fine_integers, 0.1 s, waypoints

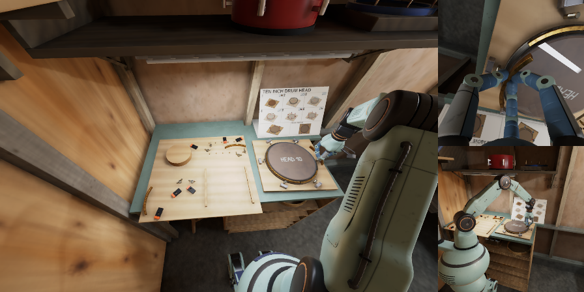R 449 -364 86, 0 0 -100, 20 98 0, 4, tips 0 -13 146, 6 5 144, -7 6 144. Base. Head -5 50. Camera 49 203 708, 64 -6 -77, -9 -100 0
44919,-36432,8616,-3164,-31220,2,365,0,-1259,14622,596,538,14367,-666,584,14374,0,0,0,-877,8718

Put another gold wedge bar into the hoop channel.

45405,-36464,7121,-2815,-30013,1489,0,0,-465,14252,83,-11,14009,-125,116,14016,37,-10,0,-860,8719
